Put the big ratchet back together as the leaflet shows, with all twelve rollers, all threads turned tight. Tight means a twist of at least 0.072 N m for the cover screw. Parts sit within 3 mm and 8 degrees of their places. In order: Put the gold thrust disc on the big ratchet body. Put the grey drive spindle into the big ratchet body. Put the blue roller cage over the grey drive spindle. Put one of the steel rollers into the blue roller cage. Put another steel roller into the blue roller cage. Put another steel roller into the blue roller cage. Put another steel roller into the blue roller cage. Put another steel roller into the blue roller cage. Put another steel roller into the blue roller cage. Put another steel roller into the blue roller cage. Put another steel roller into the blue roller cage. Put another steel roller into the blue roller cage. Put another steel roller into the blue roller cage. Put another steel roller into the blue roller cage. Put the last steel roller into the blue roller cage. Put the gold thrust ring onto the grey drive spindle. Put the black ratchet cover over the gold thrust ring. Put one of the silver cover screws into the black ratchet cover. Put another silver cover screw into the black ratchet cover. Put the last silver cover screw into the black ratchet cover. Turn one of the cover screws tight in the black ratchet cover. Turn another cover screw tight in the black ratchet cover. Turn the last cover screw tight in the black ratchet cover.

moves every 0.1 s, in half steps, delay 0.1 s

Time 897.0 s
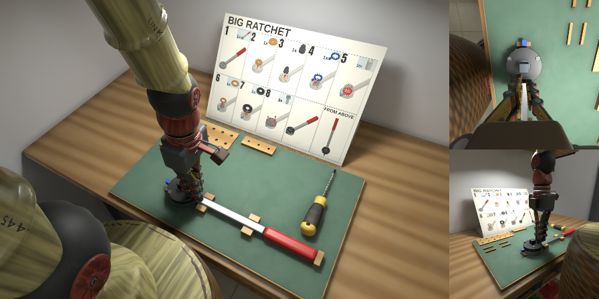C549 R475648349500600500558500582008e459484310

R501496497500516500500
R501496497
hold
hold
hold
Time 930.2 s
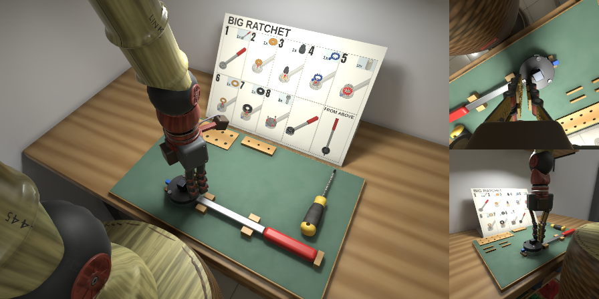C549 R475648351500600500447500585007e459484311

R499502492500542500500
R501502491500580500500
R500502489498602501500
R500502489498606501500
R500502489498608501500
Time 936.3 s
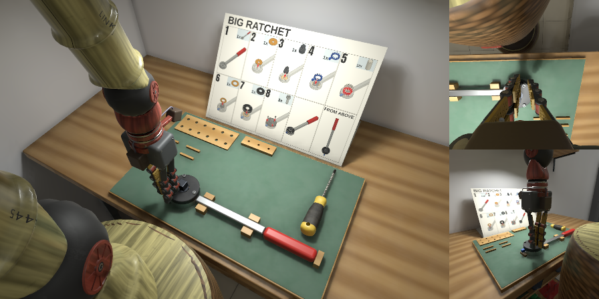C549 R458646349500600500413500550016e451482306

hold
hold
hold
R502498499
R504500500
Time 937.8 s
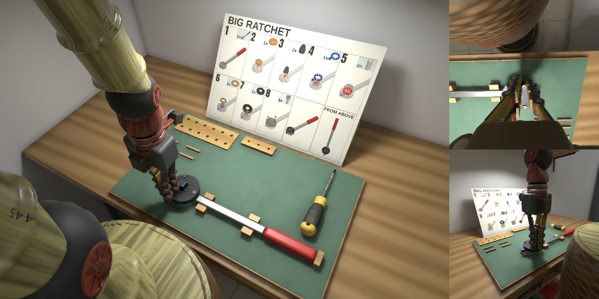C549 R458648349500600500414500550009e452483309

hold
hold
hold
R501496497500508500500
R500496500500546500500
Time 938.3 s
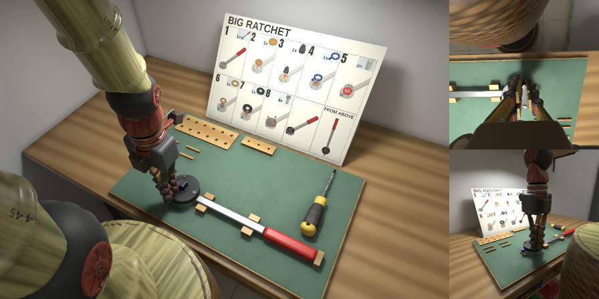C549 R458648349500600500414500550008e452483309

R496496501500590500500
R497496503499616498500
R498496505499622498500
R500496504500624500500
R502496506502624499500
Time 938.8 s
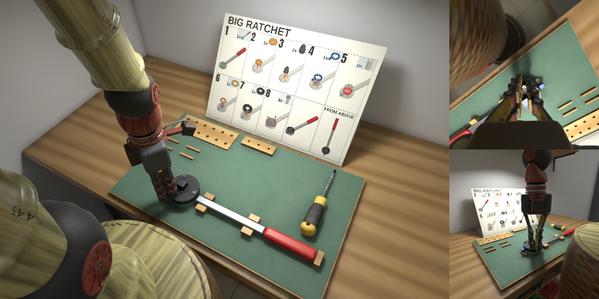C549 R458648350500600499468501595007e452483310

R502496506502622499500
R504496505502614499510
R503496503500576500506
R503496501500532500500
hold
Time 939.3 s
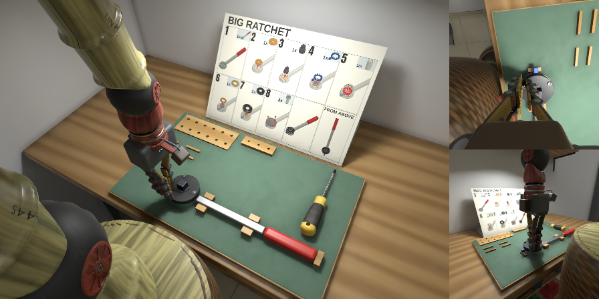C549 R458648351500600500559501581007e452483310

hold
hold
hold
hold
hold
R500498494500454500500
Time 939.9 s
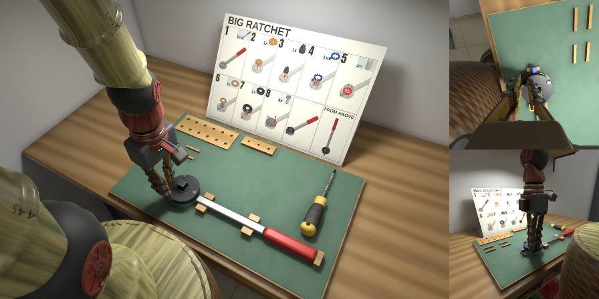C549 R458648352500600500561500579014e452483310

R496498491500406500500
R497496488500378500500
R500496489501378502500
R503496490501378502500
R503498492501378502500
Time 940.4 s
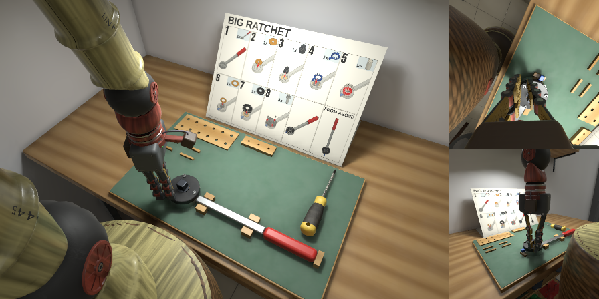C549 R457648350500600500493500600014e452483309

R504498494500376500500
R504498494500384500486
R502498495500424500500
hold
hold
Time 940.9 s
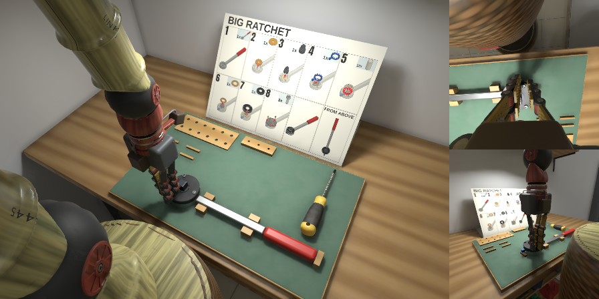C549 R458648349500600500415500552014e452483309

hold
hold
hold
hold
R501496497501498502500
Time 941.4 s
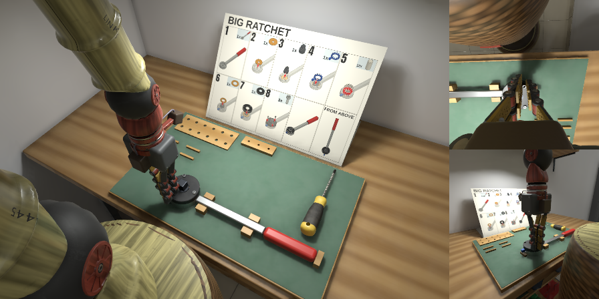C549 R458648349500600499414501551008e452483309

hold
R501496497500508500500
R498496501502548499500
R496496501502592499500
R497496503500616500500
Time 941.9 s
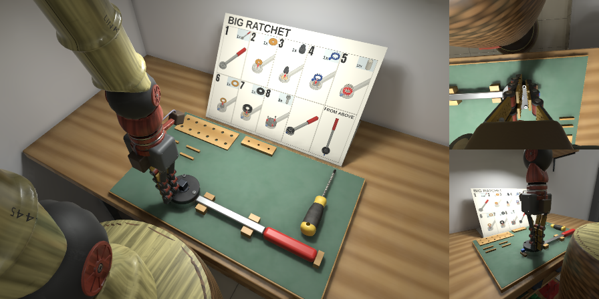C549 R458648349500600500420500560008e452483309

R497496503500622500500
R499496503500622500500
R500496504501622497500
R501496504500624500500
R503496503500616500510
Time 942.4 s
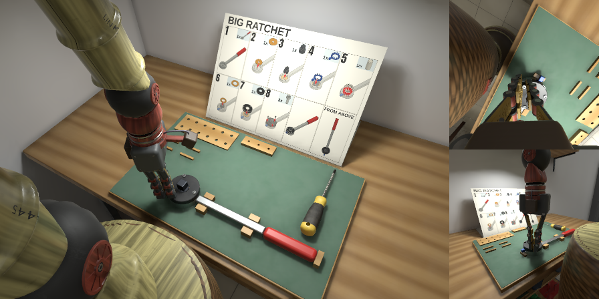C549 R457648351500600500510500599008e452483310

R503496501500576500506
hold
R501496497500506500500
R500496496500492500500
R500496494500452500500
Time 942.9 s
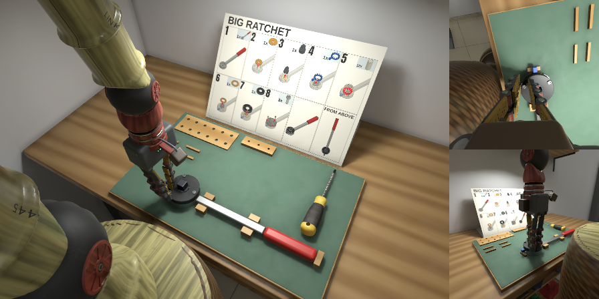C549 R458648351500600500561500579017e452483310

R497496493501408502500
R499498492501384502500
R502498493501378502500
R503498492500376500500
R503498492500376500500
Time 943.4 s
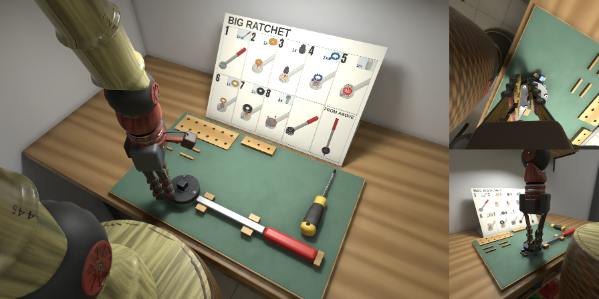C549 R457648350500600500493500600014e452483310

R503498492501378502500
R503496492501386502486
R504496494501424502500
hold
R501498497500494500500
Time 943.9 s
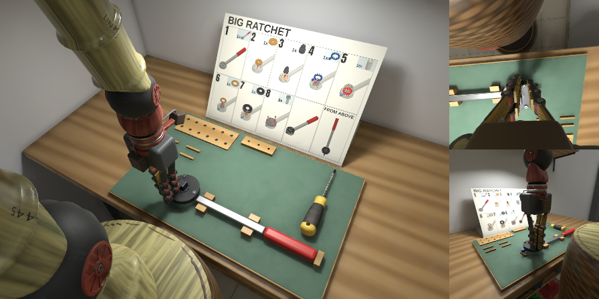C549 R458648349500600500415500552014e452483309

hold
hold
hold
hold
hold
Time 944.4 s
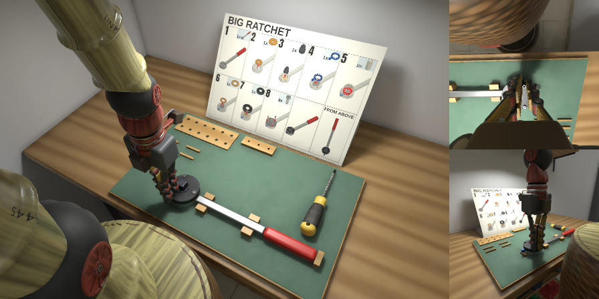C549 R458648349500600500413500550008e452483309

hold
R499498498502508499500
R499498498502548499500
R498498501500592500500
R496498501500616500500
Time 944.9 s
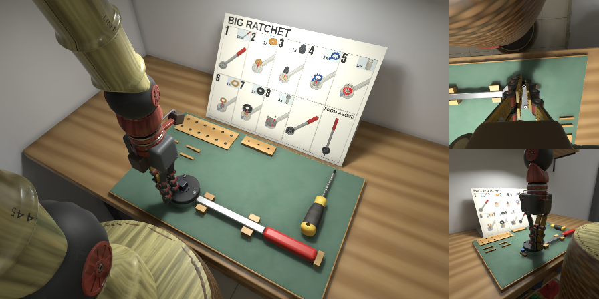C549 R458648349500600500420500560007e452483309

R497498503500622500500
R499496503500622500500
R500496504500624500500
R501496504500624500500
R501496504500614500510
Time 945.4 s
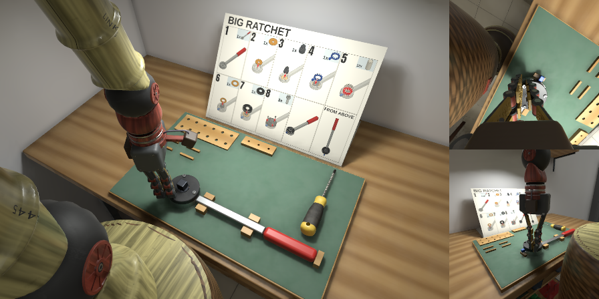C549 R457648351500600500511500599007e452483310

R503496501500576500507
hold
hold
hold
hold
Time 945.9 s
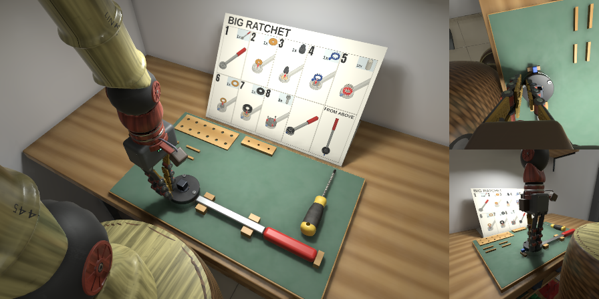C549 R458648351500600500561500579015e452483310

R499498498500500500497
hold
R501498497502492499500
R500498494500452500500
R499498492500410500500
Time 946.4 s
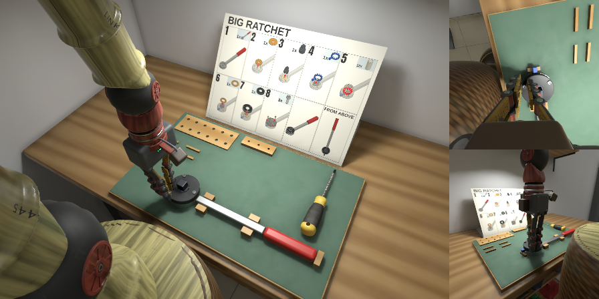C549 R458648352500600500560500580013e452483310

R499496492501384502500
R501496491501378502500
R503496490501376502500
R503498490500376500500
R503498492500378500500
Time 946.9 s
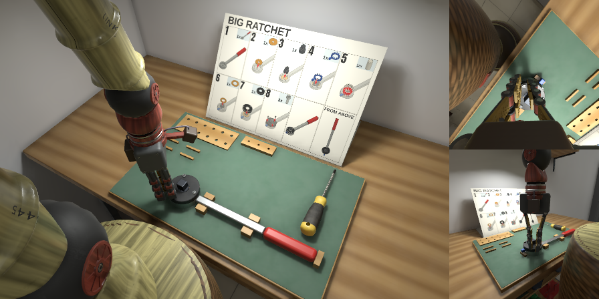C549 R458648350500600500472500596013e452483309

R504498494500384500487
R505498496501424502500
R503498497500468500500
hold
hold
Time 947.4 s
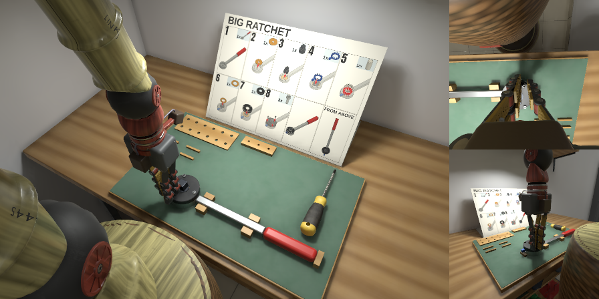C549 R458648349500600500414500550013e452483309

hold
hold
hold
hold
hold
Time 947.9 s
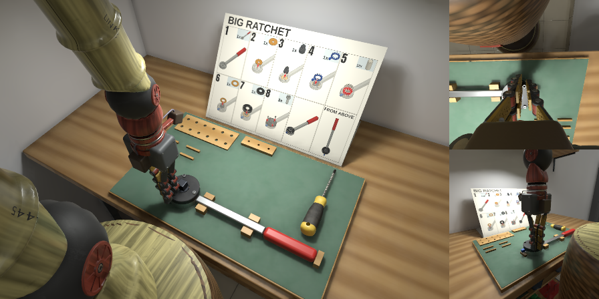C549 R458648349500600500413501550008e452483309

R501496497501508502500
R499496498502548499500
R496496500502592499500
R496496501500616500500
R497496503500622500500
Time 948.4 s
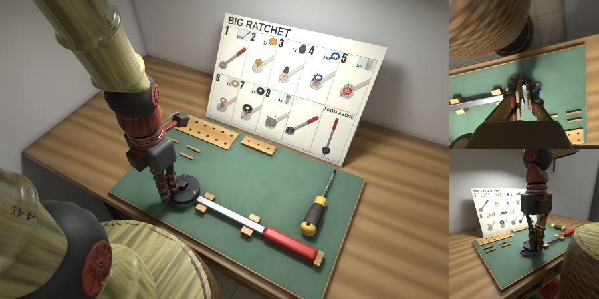C549 R458648349501600500433500574008e452483309

R499496503500624500500
R499496503500622500500
R501496504500622500500
R501496504500614500510
R501496502500576500506
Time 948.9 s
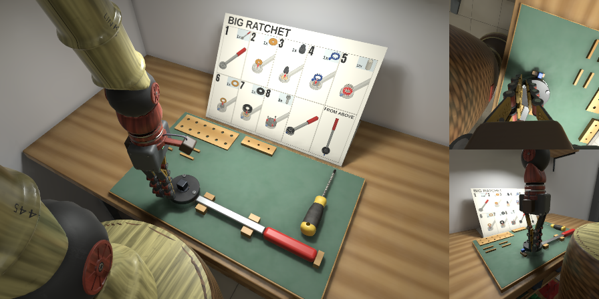C549 R458648351500600500531500595008e452483310

R499496498500532500500
hold
hold
hold
R504496499500492500500
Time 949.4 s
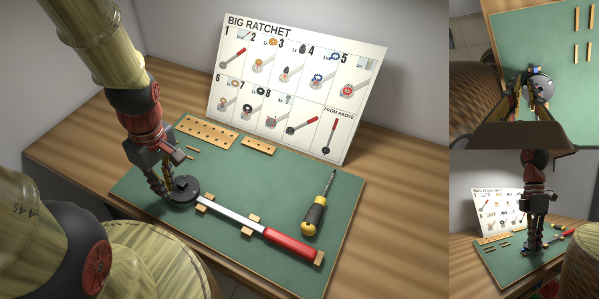C549 R457648351500600500561500579014e452483310

R500498496500454500500
R500498494500410500500
R498498490501382502500
R501496491501378502500
R503498490501378502500
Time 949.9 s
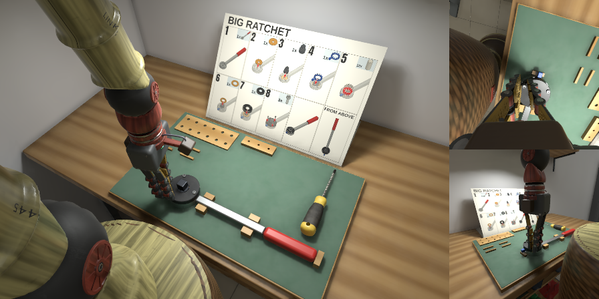C549 R457648351500600499514501599014e452483310

R503498492500376500500
R503498492500376500500
R504496494501384502500
R504496494501424502500
hold
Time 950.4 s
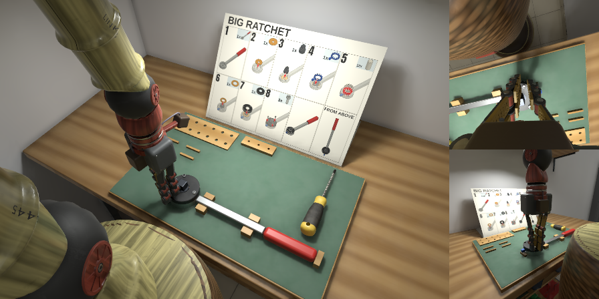C549 R458648349500600499421500562014e452483309

R501498497
hold
hold
hold
R501498497500500500486
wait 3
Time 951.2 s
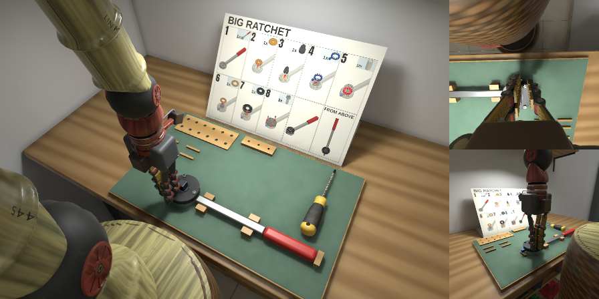C549 R458648349500600499414500550014e452483309

hold
hold
hold
hold
hold
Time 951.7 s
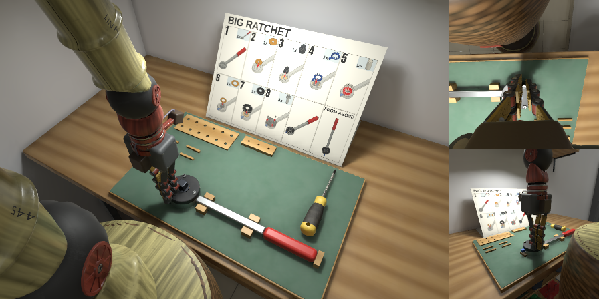C549 R458648349500600499414500550008e452483309

hold
R499496498502524499500
R497496499502570499500
R496496501500608500500
R497496503500622500500
